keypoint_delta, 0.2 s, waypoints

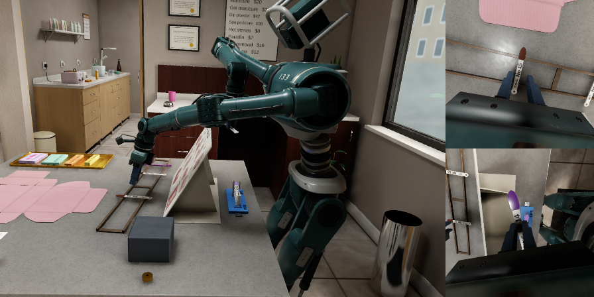R 46 269 1263, -5 99 14, 95 0 32, 12. L -298 463 1152, -27 96 3, 5 -1 100, 28. Base. Camera 547, 1 28 96, 100 -5 0

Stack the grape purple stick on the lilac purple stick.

R518555472516500504494500491 L500509501499499500498498500 B500500500
